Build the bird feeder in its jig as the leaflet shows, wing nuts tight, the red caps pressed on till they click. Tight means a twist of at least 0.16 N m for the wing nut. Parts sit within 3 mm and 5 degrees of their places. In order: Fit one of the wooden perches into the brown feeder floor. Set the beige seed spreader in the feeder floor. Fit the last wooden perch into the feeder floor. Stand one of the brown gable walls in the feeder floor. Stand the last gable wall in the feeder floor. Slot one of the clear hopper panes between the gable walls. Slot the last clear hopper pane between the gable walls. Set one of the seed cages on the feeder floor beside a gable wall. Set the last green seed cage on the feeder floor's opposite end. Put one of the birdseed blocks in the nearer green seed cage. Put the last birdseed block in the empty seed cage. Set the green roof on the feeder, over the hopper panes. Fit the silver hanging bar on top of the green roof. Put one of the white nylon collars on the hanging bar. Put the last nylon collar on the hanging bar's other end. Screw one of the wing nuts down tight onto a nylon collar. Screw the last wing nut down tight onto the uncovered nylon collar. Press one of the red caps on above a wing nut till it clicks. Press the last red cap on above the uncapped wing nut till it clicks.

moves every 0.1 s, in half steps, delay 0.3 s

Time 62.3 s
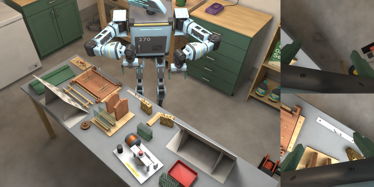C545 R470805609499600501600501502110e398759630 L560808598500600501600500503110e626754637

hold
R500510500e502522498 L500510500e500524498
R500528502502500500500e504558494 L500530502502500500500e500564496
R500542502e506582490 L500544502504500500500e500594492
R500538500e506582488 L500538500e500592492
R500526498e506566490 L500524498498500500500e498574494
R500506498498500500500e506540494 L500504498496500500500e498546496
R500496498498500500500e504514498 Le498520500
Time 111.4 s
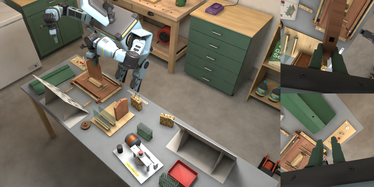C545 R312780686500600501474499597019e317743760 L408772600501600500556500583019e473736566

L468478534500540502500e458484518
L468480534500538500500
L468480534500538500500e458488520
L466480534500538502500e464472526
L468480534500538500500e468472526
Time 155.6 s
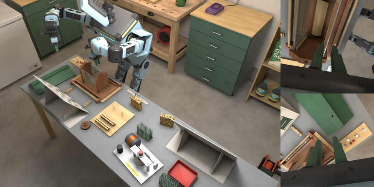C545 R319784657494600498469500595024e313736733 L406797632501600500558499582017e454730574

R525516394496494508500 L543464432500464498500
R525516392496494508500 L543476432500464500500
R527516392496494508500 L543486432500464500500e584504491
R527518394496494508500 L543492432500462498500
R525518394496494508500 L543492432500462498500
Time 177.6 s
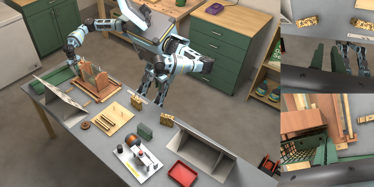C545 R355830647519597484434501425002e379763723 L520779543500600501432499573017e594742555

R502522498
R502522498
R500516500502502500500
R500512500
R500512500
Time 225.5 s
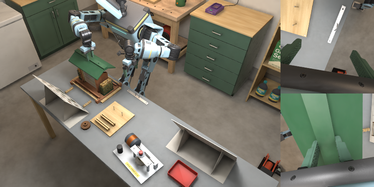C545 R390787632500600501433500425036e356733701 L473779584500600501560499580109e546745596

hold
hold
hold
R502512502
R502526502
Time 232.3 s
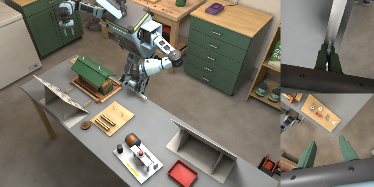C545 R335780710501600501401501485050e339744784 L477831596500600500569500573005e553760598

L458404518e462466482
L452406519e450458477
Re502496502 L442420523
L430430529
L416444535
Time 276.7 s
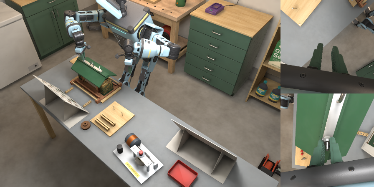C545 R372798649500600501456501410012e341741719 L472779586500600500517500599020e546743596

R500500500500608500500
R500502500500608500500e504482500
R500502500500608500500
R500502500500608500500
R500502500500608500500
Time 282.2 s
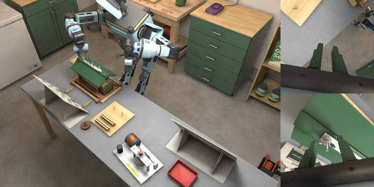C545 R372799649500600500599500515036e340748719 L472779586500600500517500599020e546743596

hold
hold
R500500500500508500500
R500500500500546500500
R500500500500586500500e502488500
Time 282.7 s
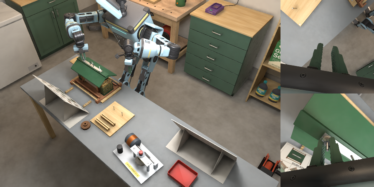C545 R372799649500600500599500515012e340748719 L472779586500600500517500599020e546743596

R500500500500604500500
R500500500500606500500
R500500500500608500500
R500500500500608500500e502488500
R500500500500608498500
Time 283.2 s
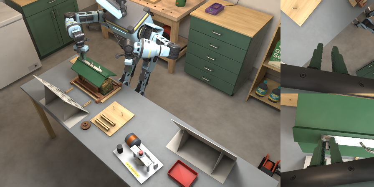C545 R372799649500600500583500444012e341746719 L472779586500600500517500599020e546743596

R500500500500608498500
R500500500500608500500e502486502
R500500500500608500500
R500502500500606500500
R500502500500606500500
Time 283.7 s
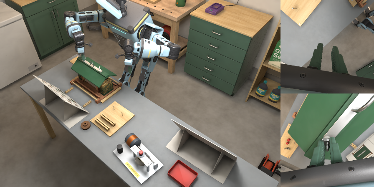C545 R372799649500600500496500400012e341743719 L472779586500600500517500599020e546743596

R500502500500608500500e502484504
R500502500500608500500
R500502500500608500500
R500502500500608500500
R500502500500608500500e504484500
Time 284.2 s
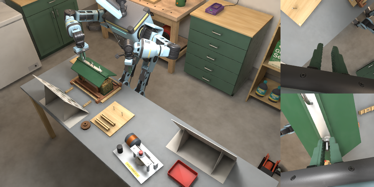C545 R372799649500600500413500451012e342739719 L472779586500600500517500599020e546743596

R500502500498606500500
R500502500498608500500
R500502500500608498500e506482500
R500502500500608498500
R500502500500608500500
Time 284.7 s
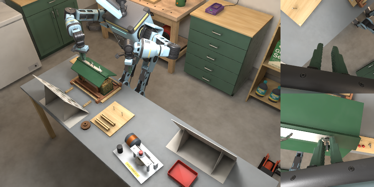C545 R372799649499600500413499549012e343736719 L472779586500600500517500599020e546743596

R500502500500608500500
R500502500500606500500
R500502500500606500500e508480500
R500502500500608500500
R500502500500608500500
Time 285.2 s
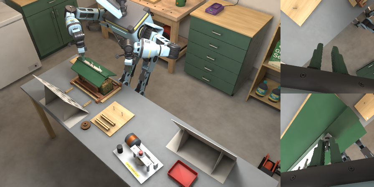C545 R372799649500600500496500600012e344731719 L472779586500600500517500599020e546743596

R500502500500600500500
R500502500500562500500
R500502500500522500500
hold
hold
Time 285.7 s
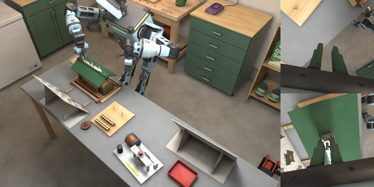C545 R372799649500600501574500567012e346727719 L472779586500600500517500599020e546743596

R500502500500498500532
R500502500500488500500
R500500500500450500500e498502502
R500498500500412500500
R500500500500396500500
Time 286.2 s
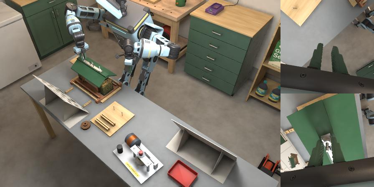C545 R372799649500600501573500568032e346727719 L472779586500600500517500599020e546743596

R498502500500392500500
R500500500500392500500
R500500498500394500500
R500500500500394500500e496514498
R500500500500392500500
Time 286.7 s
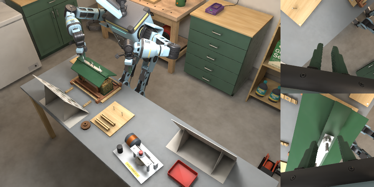C545 R371799649500600501489499599044e344732719 L472779586500600500517500599020e546743596

R500498500500392500500
R500500500500392500500
R500500500500392500500e496510500
R500500500500394500500
R500500500500394500500
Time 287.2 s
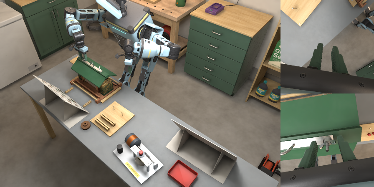C545 R372799649500600501410500543044e343737719 L472779586500600500517500599020e546743596

R500502500500392500500
R500500500500392500500e498508500
R500500500500392500500
R500500500500394500500
R500502500500394500500
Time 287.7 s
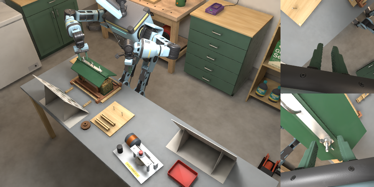C545 R371799649500600501416500445044e342740719 L472779586500600500517500599020e546743596

R500500500500392500500
R500500500500392500500e498508500
R500500500500392500500
R500500500500394500500
R500500500500394500500
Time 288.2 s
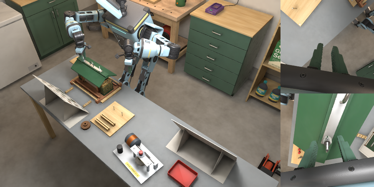C545 R371799649500600501503501400044e341743719 L472779586500600500517500599020e546743596

R500500500500392502500e500506498
R500500500500392500500
R500500500500392500500
R500502500500394500500e500506498
R500500500500400502500
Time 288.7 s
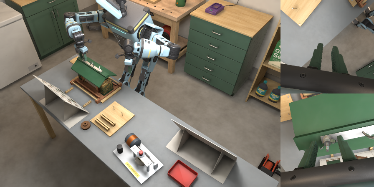C545 R372799649500600500587500450044e341746719 L472779586500600500517500599020e546743596

R500500500500438502500
R500500500500478500500
R500500500
R500500500500500500462
hold
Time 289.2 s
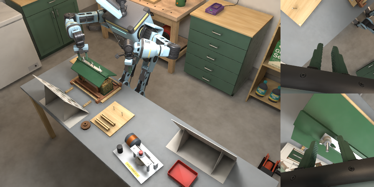C545 R372799649500600500599500516044e340748719 L472779586500600500517500599020e546743596

hold
hold
hold
hold
R500500500500508500500
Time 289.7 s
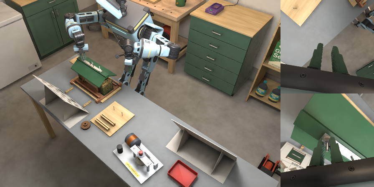C545 R372799649500600500599500516013e340748719 L472779586500600500517500599020e546743596

R500500500500546500500
R500500500500586500500
R500500500500604498500e502488500
R500500500500608498500
R500500500500610500500
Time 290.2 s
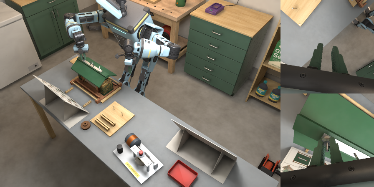C545 R372799649500600501596501473012e340747719 L472779586500600500517500599020e546743596

R500500500500608500500
R500500500500608500500e502488500
R500500500500608500500
R500500500500608500500
R500500500500608500500e502486502
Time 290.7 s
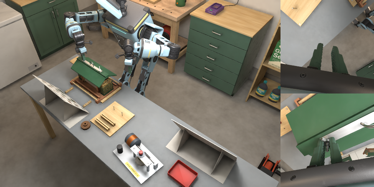C545 R372799649500600501536501407012e341744719 L472779586500600500517500599020e546743596

R500500500500608500500
R500500500500608500500
R500502500498608500500
R500502500498608500500e502484504
R500502500500608500500
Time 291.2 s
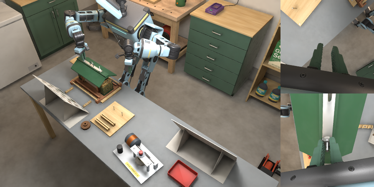C545 R372799649500600501439500421012e341741719 L472779586500600500517500599020e546743596

R500502500500608500500
R500502500500608500500
R500502500500608500500e504484500
R500502500500608498500
R500502500500608498500
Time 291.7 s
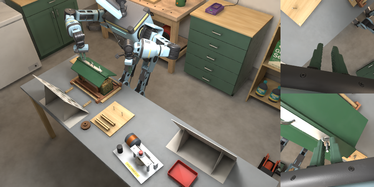C545 R372799649499600500402499521012e342738719 L472779586500600500517500599020e546743596

R500502500500608500500e506480502
R500502500500608500500
R500502500500610500500
R500502500500602500500
R500502500500564500500
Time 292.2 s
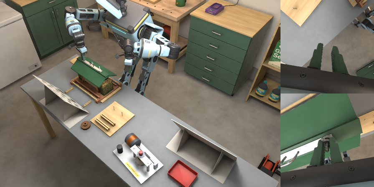C545 R372799649500600500457500590013e344733719 L472779586500600500517500599020e546743596

R500502500500526500500
hold
hold
R500502500500502500511
hold
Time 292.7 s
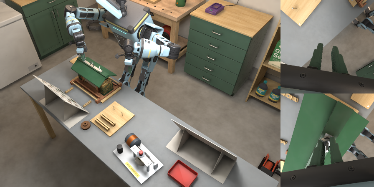C545 R372799649499600500504500600013e344731719 L472779586500600500517500599020e546743596

hold
hold
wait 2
R500472500
R498442500
R498424502500498500500
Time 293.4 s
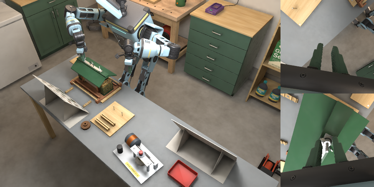C545 R372799649499600500505500600024e344731719 L472779586500600500517500599020e546743596

R496426510500494500500
R484462528500482500500e494484532
R469508548502470500500e477506550
R463536558502464500500e469524556
R463544558500462500500e469528560
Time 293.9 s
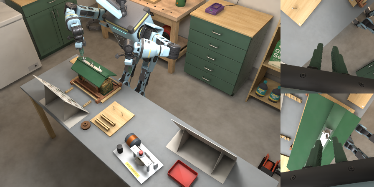C545 R371783650499600500501500600024e345725724 L473779586500600500517500599020e546743596

R465548558500462500500
R465548558500462500500
R465554558500462500500
R465558558500462500500
R465562560502462500500
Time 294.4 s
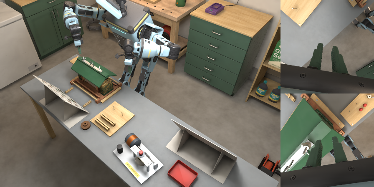C545 R360795668500600500464500593024e337733740 L472779586500600500517500599020e546743596

R465568560502462500500
R465570558500462500500
R465570558500462500500e495534562
R465570558500462500500e501530556
R465568558500462500500 Le500498500
